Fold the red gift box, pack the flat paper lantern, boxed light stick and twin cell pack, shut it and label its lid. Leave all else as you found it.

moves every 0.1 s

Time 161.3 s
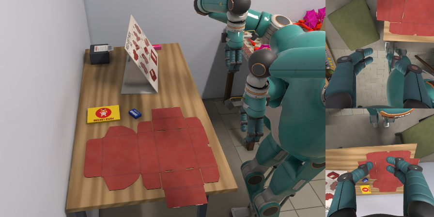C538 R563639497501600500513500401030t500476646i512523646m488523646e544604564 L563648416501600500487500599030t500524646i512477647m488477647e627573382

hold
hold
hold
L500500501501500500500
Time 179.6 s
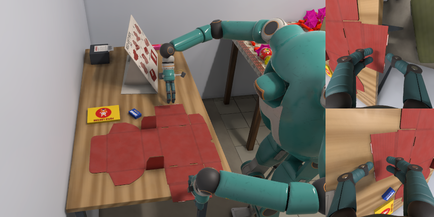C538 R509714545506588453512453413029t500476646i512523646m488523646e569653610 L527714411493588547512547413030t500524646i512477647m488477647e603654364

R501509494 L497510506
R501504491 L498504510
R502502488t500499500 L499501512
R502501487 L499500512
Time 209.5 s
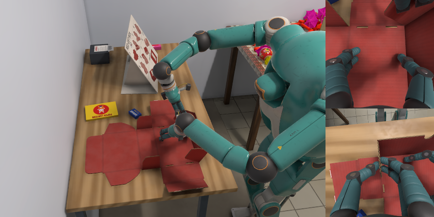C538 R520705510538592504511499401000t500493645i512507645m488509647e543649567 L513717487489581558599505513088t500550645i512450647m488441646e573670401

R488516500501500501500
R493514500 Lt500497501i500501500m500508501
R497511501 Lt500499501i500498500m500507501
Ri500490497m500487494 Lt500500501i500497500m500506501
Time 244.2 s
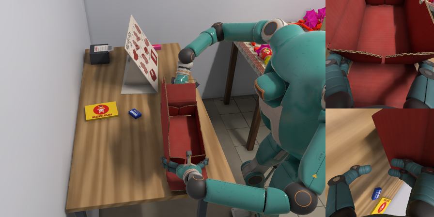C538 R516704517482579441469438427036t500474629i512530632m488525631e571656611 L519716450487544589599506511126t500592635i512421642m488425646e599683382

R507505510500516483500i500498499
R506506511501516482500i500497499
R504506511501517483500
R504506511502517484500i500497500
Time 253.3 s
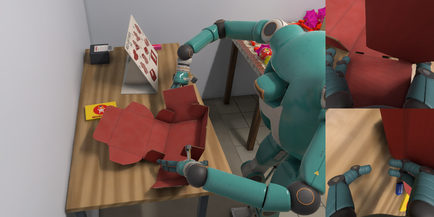C538 R519705527487584447439451438034t500474630i512525631m488525631e574654614 L519715446488562578599507511126t500585638i512404633m488423644e597676378

R513499513505507498500 L501496486i500501502
R513500513504507498500 L501495486i500500501
R512499514504506498500 L501491485
R511496515506504499500 L501485486
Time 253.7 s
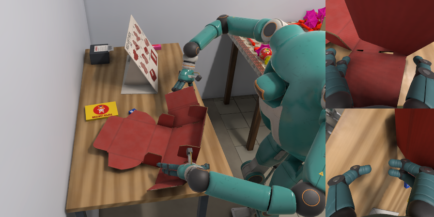C538 R524705533485588454432457441034t500474630i512526631m488525631e578650619 L520712440488562577599507511126t500585638i512403634m488423644e599674375

R508491517508501499500 L500478489501503500500
R504486520511497498500 L498472493502507500500
R501482520513493498500 L497467497503510501500
R499479517513491498500 L496464502504513501500
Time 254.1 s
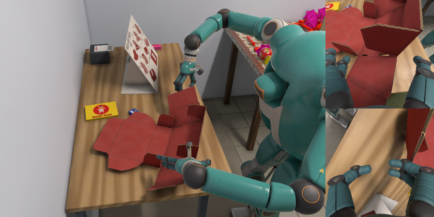C538 R526699542489594469435469430034t500474630i512526631m488525631e578643620 L519699437496559580600508499126t500585638i512403634m488423644e596669374

R497477509512490499500 L497469503504513500500
R493475497511489499500 L498484502
R491475487510487500500
R489473481509486500500 L500500500
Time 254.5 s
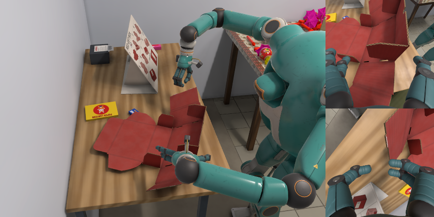C538 R523688540493598482449481416034t500474630i512526631m488525631e570639614 L519693438503557582599508491126t500585638i512403634m488423644e590666376

R489474479508487500500
R490476478508487500500 L500500500
R491479475508486500500
R493486470507486499500e473492465
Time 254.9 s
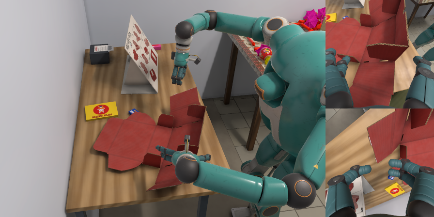C538 R519678530496600493468492406034t500474630i512526631m488525631e557637601 L519693438503557582599508491126t500585638i512403634m488423644e590666376

R494492465506486498500
R495495463505486497500
R497497469504489498500e483493468
R499499484
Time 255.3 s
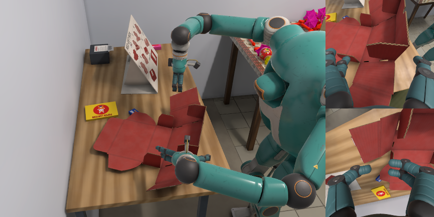C538 R517676517500600500485500401034t500474630i512526631m488525631e547634585 L519693438503557582599508491126t500585638i512403634m488423644e590666376

R500500496500499500500
hold
hold
Rt500498502i500501502m500502502
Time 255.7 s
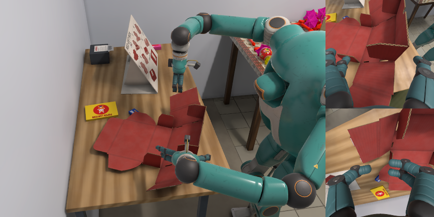C538 R518676516500600499485499401034t500474630i512526631m488525631e546634584 L519693438503557582599508491126t500585638i512403634m488423644e590666376

Rt500490509i500510509m500511509
Rt500473516i500527516m500528516
Rt500464514i500540513m500540513
Rt500467507i500535506m500535506
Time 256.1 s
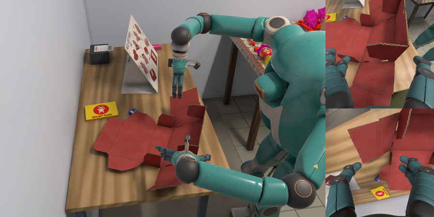C538 R518676516500600499485499401101t500442647i512560648m488560648e546634584 L519693438503557582599508491126t500585638i512403634m488423644e590666376

hold
Rt500488498i500508499m500508499
hold
hold
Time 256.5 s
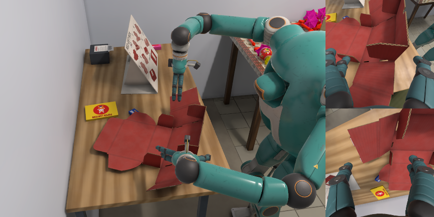C538 R518676516500600499485499401126t500426646i512573647m488573647e546634584 L519693438503557582599508491126t500585638i512403634m488423644e590666376

R499500499t500509500i500493500m500493500 L500496499t500498502i500503500m500504502
R498501498t500512500i500488500m500488500 L499490497t500494505i500508503m500508502
R497501497501501501500t500511500i500489500m500489500 L498484495t500493505i500508504m500509502
R496502496t500508499i500490499m500490499 L498481494t500491505i500510507m500515501
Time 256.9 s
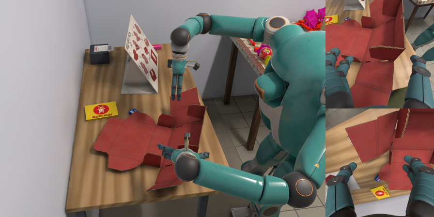C538 R517677516499600500484500401106t500438646i512561647m488561647e546634583 L519688437503557582599508491126t500579643i512411637m488431646e590664376

R496502496500501501500t500506500i500489500m500490500 L498479494500501501500t500491503i500512508m500513501e497487496
R496502496500501501500t500506500i500489500m500489500 L497480495499502502500t500492502i500512508m500512500e495486497
R496502496501501501500t500506500i500488500m500488500 L495485497497504503500i500513506m500512500
R497503495501502501500t500507500i500489500m500489500 L493488499495506505500t500497500i500513503m500511500
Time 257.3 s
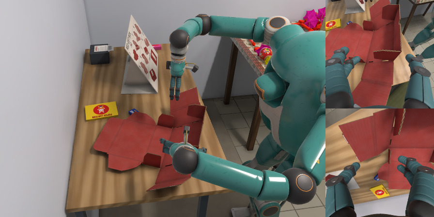C538 R515678514498600501483501401084t500446646i512547647m488547647e545634581 L517680435505560580598511486115t500570646i512426646m488448647e588658375

R496503496t500507500i500488500m500489500 L492491500493508506500t500494500i500512501m500512500
R496502496500501501500t500508500i500488500m500488500 L491493501492509507500t500490500i500512500m500512500
R496502496501501501500t500508500i500488500m500488500 L491493501492510508500t500490500i500512500m500512500
R497502496501501501500t500509500i500488500m500488500 L491493501492510508500t500491499i500512500m500512500
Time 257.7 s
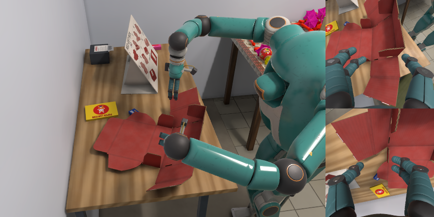C538 R513679512497600502481501402061t500455646i512533647m488534647e544634578 L513677435508569572594520471089t500559646i512442647m488462647e581653378

R497502496500501501500t500509500i500489500m500489500 L491494501492510508500t500492499i500512500m500512500
R496502496500501501500t500511500i500494500m500494500 L491494501491510508500t500491500i500512500m500512500
R496503495501502501500t500512500i500496500m500495500 L491494501491511508500t500490500i500512500m500505500
R496503495t500512500 L490493501492510509500t500489500i500512500m500505500
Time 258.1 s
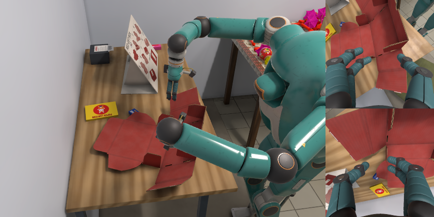C538 R512680510496600503479502402039t500469646i512525647m488525647e543635576 L509675435509579561585526454065t500548646i512457647m488473647e575648383

R496502496501501501500t500505499i500495499m500494499 L491494502492510509500t500490500i500512500
R496502496t500503500i500499500m500499500 L491493501491510508500t500490500i500512500
R497502496500501501500t500502500 L491493501491510508500t500488500i500512500
R496502496500502501500m500502500 L491494502492510508500t500488500i500510500
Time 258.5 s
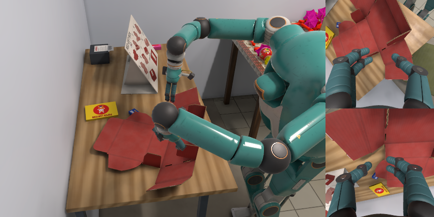C538 R510681508495600504477502403032t500474646i512523647m488523647e543635574 L505672436507587549573529438043t500534646i512471647m488476647e571642387

R496503496i500501500 L492496503492511508500t500489500i500505500
R497503497501501501500t500501500 L492498503492511507500t500495500i500503500
R497504498 L492501505493512507500i500502500m500501500
R497505499 L492504506494512506500t500496499i500505499m500504499
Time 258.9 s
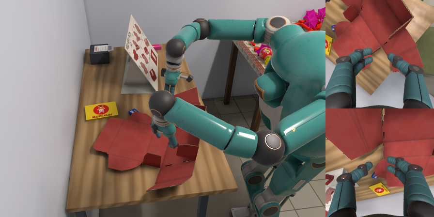C538 R508682507494600505476503403032t500475646i512524647m488524647e542635572 L502672437504592538557529423034t500527646i512476647m488476647e568639391

R498506499 L492505506494513506500t500498500i500501500m500499500
R498505500500500501500 L493505507494513506500m500499500
R497505500 L493504507494513506500
R497505500 L493505507494513506500
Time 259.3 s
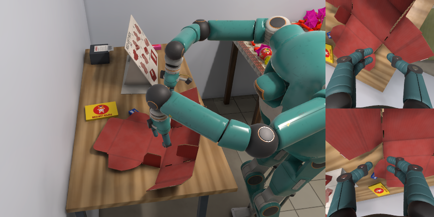C538 R507685507493600505476503403032t500475646i512524647m488524647e542637571 L498675440503596529539526411031t500525646i512477647m488476646e565638396

R497506499 L492505507495513506500
R497506499500500501500 L492505507495513506500
R498505499 L493506507494513506500
R498505499 L493505506494513506500
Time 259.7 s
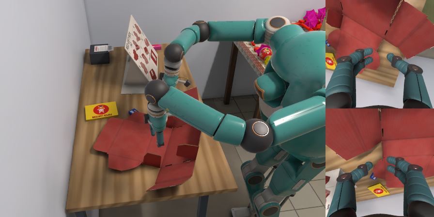C538 R506687506492600505476503403032t500475646i512524647m488524647e542638571 L495677443499598521518521404031t500525646i512477647m488476646e563637400

R497506499 L493505507494513506500
R497506499 L493506507494512506500
R497505499 L493508506494512505500
R498505499500499501500 L494511506494512504500
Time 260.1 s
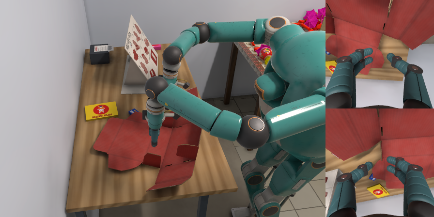C538 R505689506492600505476503403032t500475646i512524647m488524647e542639570 L492680445494599513498512401031t500525646i512477647m488476646e561637404

R498505500 L494515506495511503500
R497505500 L494518505495510503500
R497505499 L494520505494509502500
R497506499 L494520504494508502500
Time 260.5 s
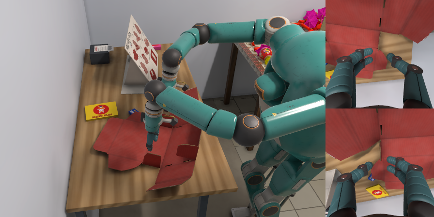C538 R504692506491600505476502403032t500475646i512524647m488524647e542640569 L489688448491599505483504402031t500525646i512477647m488476646e560639408

R498504500501500501500 L496516504496507502500
R499503500 L497512502497505501500
L498506502498503501500
hold
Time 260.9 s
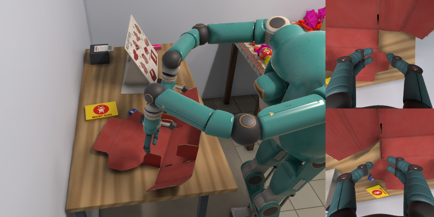C538 R503693506491599505476503403032t500475646i512524647m488524647e542641569 L488693449490599502476499403031t500525646i512476647m488476646e559641411

L500500500500500500500
hold
R500501500 L501501500
R500506500 L501506500
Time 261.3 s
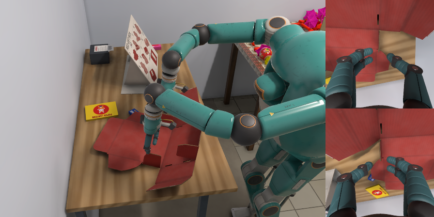C538 R503693506491599505476503403032t500475646i512524647m488524647e542641569 L488693449490599502477500403031t500525646i512476647m488476646e559641411

R500512500 L500512499e500503499
R499516500 L499516500e500504500
R499516500 L499515500
R500515500 L500515500
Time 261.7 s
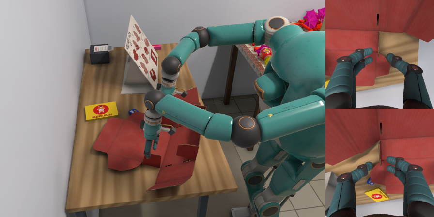C538 R503700506491599505476503403032t500475646i512524647m488524647e542644569 L488700449490599502477500403031t500525646i512476647m488476646e559643411

R500515500 L500515500
R500516501 L500515500
R500515501 L500515500
R500511500 L500512500
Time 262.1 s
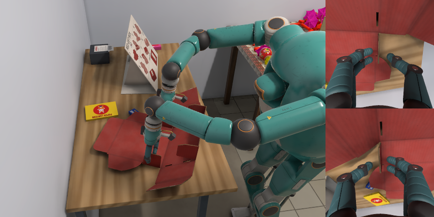C538 R503706506491599505476503403032t500475646i512524647m488524647e543647568 L488706448490599502477500403031t500525646i512476647m488476646e559646412

R500508500 L501508500
R500505500 L500504500
L500502500
hold
hold
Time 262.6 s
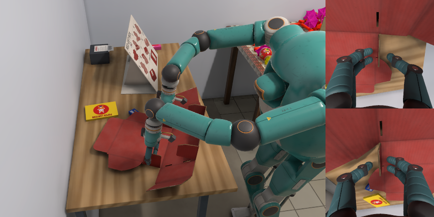C538 R503708506491599505476503403032t500475646i512524647m488524647e543648568 L488708449490599502477500403031t500525646i512476647m488476646e560648412

Rt500505500i500496500m500496500 Lt500495500i500504500m500504500
Ri500495500m500495500 Li500505500m500505500
Rt500505500i500495500m500495500 Lt500495500i500505500
Rt500505500i500495500m500495500 Lt500495500i500505500m500505500
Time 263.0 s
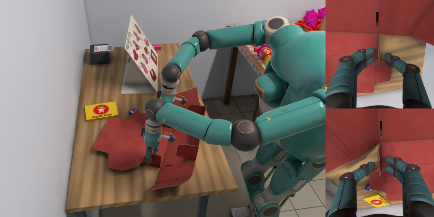C538 R503708506491599505476503403022t500480646i512519647m488519647e543648568 L488708448490599502477500403021t500520646i512481647m488481646e560648412

Rt500505500i500495500m500495500 Lt500495500i500505500m500505500
Rt500505500i500495500m500495500 Lt500495500i500505500m500505500
Rt500505500i500495500m500495500 Lt500495500i500505500m500505500
Rt500505500i500495500m500495500 Lt500495500i500505500m500505500
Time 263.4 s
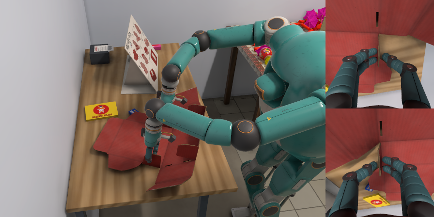C538 R503708506491599505476503403010t500487646i512513647m488513647e543648568 L488708448490599502477500403009t500513646i512487647m488487647e560648412

Rt500505500i500495500m500495500 Lt500495500i500505500m500505500
Rt500505500i500495500m500495500 Lt500495500i500505500m500505500
Rt500505500i500494500m500495500 Lt500495500i500505500m500505500
Rt500505500i500494500m500495500 Lt500498500i500506500m500505500
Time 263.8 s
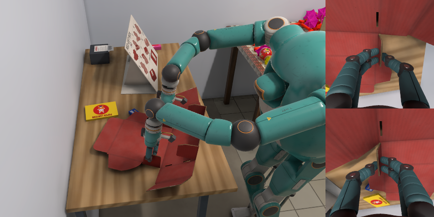C538 R503708506491599505476503403000t500491646i512508647m488509647e543648568 L488708448490599502477500403001t500509646i512491647m488491647e560648412

Rt500504498i500497498m500497498 Lt500497498i500503499m500502499
Rt500509495i500494496m500494496 Lt500491495i500506496m500506496
Rt500515492i500490494m500490495 Lt500485492i500510494m500509495
Rt500515492i500489495m500489495 Lt500484492i500511494m500510495
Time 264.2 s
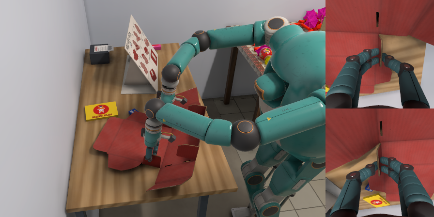C538 R503708506491599505476503403000t500493645i512508646m488508646e543649568 L488708448490599502477500403000t500508645i512492646m488493646e560648412

Ri500488495 Lt500485493i500511495
Lt500486493
hold
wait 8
R502498499500500503500 L501499500501500503500
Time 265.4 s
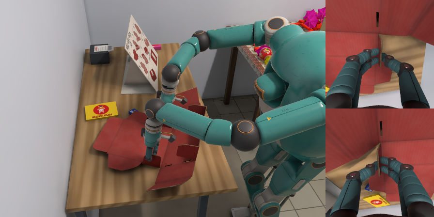C538 R503708506491599505476503403000t500493645i512508646m488508646e543648568 L488708448490599502477500403000t500507645i512492646m488493646e560648412

R504497498501500507500e500495505 L504498499502500507500
R507496498503500511500 L507496498502500511500
R509495498503500513500 L509496498503500513500
R511495497504500516500 L510496498504501516500
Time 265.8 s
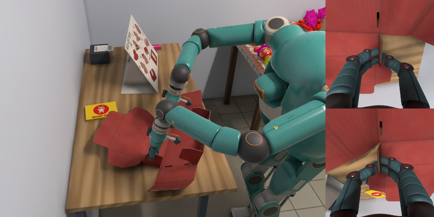C538 R505707505476597508476502403000t500493645i512508646m488508646e543647571 L490706448475597505477499403000t500507645i512492646m488492646e565650400

R512495497505500518500 L511496497505501518500
R512496496505500518500 L513496497505500518500
R512497496504500518500 L513498497505500518500
R512498497504500517500 L511499498504501517500
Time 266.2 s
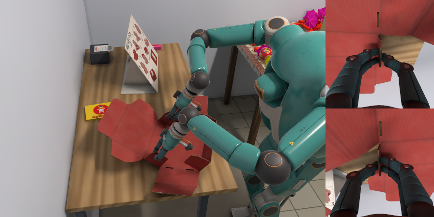C538 R510705504451586515475502403000t500493645i512508646m488508646e543648569 L495704447450586512477500403000t500507645i512492646m488493646e576655385

R510499498504500514500 L510499498504500514500
R501499499502497508500 L507499499502497508500
R491500501501493503500 L504500499501494503500
R484500503501491500500 L503500500500491501500
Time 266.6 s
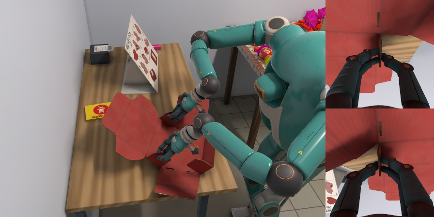C538 R510704503438577514480502402000t500493645i512508646m488508646e543648569 L498704446438578512481500402000t500507645i512492646m488493646e581658381

R482500503500490499500 L504501500500489500500
R481500502500488500500 L505500500500488500500
R480500502500488500500 L505500500499488500500
R481500502500488500500 L505500501499488500500
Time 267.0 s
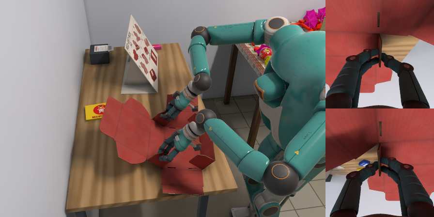C538 R502704504437578504496502400000t500493645i512508646m488508646e544646575 L500704445437578501499500400000t500507645i512492646m488493646e580661384

R482499501500488500500 L505499501500489500500
R485500501500490500500 L505499501500490500500
R489500500500492500500 L504500501500492500500
R494500500 L502500501
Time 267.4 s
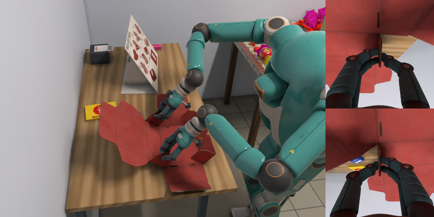C538 R495704504437578495511502401000t500493645i512508646m488508646e545643579 L502704446438578492513500401000t500507645i512492646m488493646e578663387

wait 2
R500500500
Lt500490495i500508496m500508497
Lt500496499i500503499m500503499
Lt500501500i500499500m500499500
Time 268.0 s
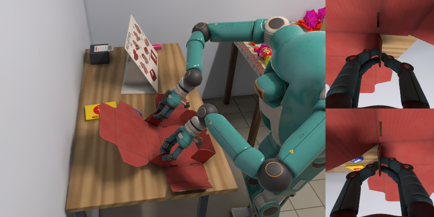C538 R494704504437578494512502401000t500493645i512508646m488508646e545643579 L502704446438578491514500401000t500508645i512492646m488492646e578663388

L501499500t500502500i500498500m500498500
L501498500t500503500i500497500m500497500
L503493500t500504500i500496500m500496500
L505488501t500512500i500489500m500488500
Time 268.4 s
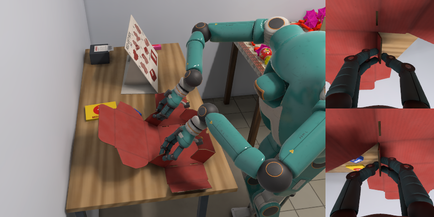C538 R494704504437578494512502401000t500493645i512508646m488508646e545643579 L503702446438578491514500401005t500511645i512489647m488489646e578663387

L507481502t500520500i500481500m500481500
L509477502500499499500t500524500i500478500m500475500
L510477503503497497500t500527500i500475501m500474501
L510481505506494495500t500525500i500474500m500475500e495490501
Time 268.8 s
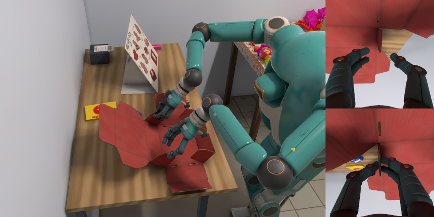C538 R494704504437578494512502401000t500493645i512508646m488508646e545643579 L506693447439579492516502401056t500538646i512465647m488464647e577659386

L510488508510491492500
L509493510514488488500i500490499
L510497511517486486500
L510496511517485486500
